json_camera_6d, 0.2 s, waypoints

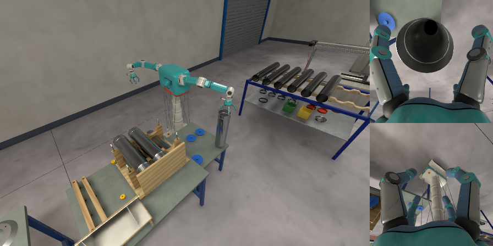R -688 -568 2134, 9 78 62, 87 -37 33, 76, tips 0 -44 123, 44 0 123, 0 44 123, -44 0 123. L 434 -133 1589, 3 77 63, 3 -63 77, 126, tips 0 87 114, 87 0 114, 0 -87 114, -86 0 114. Base. Camera 1464, -4 -77 -64
{"right": {"position": [-0.688, -0.568, 2.134], "rotation": [-0.488, -0.507, 0.711, 0.868, -0.369, 0.333], "gripper": 0.076, "thumb": [0.000, -0.044, 0.123], "index": [0.044, 0.000, 0.123], "middle": [0.000, 0.044, 0.123], "ring": [-0.044, 0.000, 0.123]}, "left": {"position": [0.434, -0.133, 1.589], "rotation": [-0.999, 0.007, 0.039, 0.026, -0.633, 0.773], "gripper": 0.126, "thumb": [0.000, 0.087, 0.114], "index": [0.087, 0.000, 0.114], "middle": [0.000, -0.087, 0.114], "ring": [-0.086, 0.000, 0.114]}, "base": [0.000, 0.000, 0.000]}

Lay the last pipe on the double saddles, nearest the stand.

{"right": {"position": [-0.692, -0.563, 2.132], "rotation": [-0.488, -0.508, 0.710, 0.867, -0.374, 0.329], "gripper": 0.076, "thumb": [0.000, -0.045, 0.123], "index": [0.045, 0.000, 0.123], "middle": [0.000, 0.045, 0.123], "ring": [-0.044, 0.000, 0.123]}, "left": {"position": [0.429, -0.131, 1.586], "rotation": [-0.999, 0.010, 0.042, 0.026, -0.636, 0.771], "gripper": 0.126, "thumb": [0.000, 0.087, 0.114], "index": [0.087, 0.000, 0.114], "middle": [0.000, -0.087, 0.114], "ring": [-0.087, 0.000, 0.114]}, "base": [-0.001, 0.000, -0.002]}
